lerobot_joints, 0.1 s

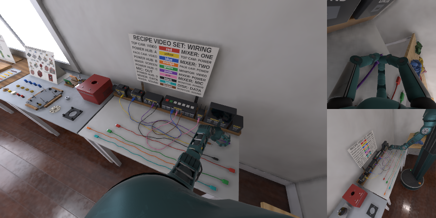R joints 51 31 50 -30 -40 133, 316 -536 36, -50 -69 -52, -86 29 43, 1, tips 0 -13 152, 1 1 146, -12 7 151. Torso joints 753. Base. Head -18 50. Camera 104 -24 794, 61 -20 -76, -30 -95 0
{"j1.pos": 50.7, "j2.pos": 30.9, "j3.pos": 50.0, "j4.pos": -30.1, "j5.pos": -40.2, "j6.pos": 132.7, "grip.pos": 1, "thumb_x.pos": 0.0, "thumb_y.pos": -12.7, "thumb_z.pos": 151.6, "index_x.pos": 0.9, "index_y.pos": 0.5, "index_z.pos": 146.2, "middle_x.pos": -11.6, "middle_y.pos": 6.7, "middle_z.pos": 151.3, "t1.pos": 752.7, "forward.pos": 0.0, "left.pos": 0.0, "turn_left.pos": 0.0, "pan.pos": -17.7, "tilt.pos": 49.8}

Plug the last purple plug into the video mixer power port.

{"j1.pos": 50.7, "j2.pos": 30.9, "j3.pos": 50.7, "j4.pos": -29.8, "j5.pos": -41.0, "j6.pos": 132.2, "grip.pos": 0, "thumb_x.pos": 0.0, "thumb_y.pos": 3.0, "thumb_z.pos": 143.1, "index_x.pos": -5.2, "index_y.pos": -3.6, "index_z.pos": 142.1, "middle_x.pos": 6.5, "middle_y.pos": -4.9, "middle_z.pos": 139.6, "t1.pos": 752.7, "forward.pos": 0.1, "left.pos": 0.0, "turn_left.pos": 0.0, "pan.pos": -17.7, "tilt.pos": 49.8}
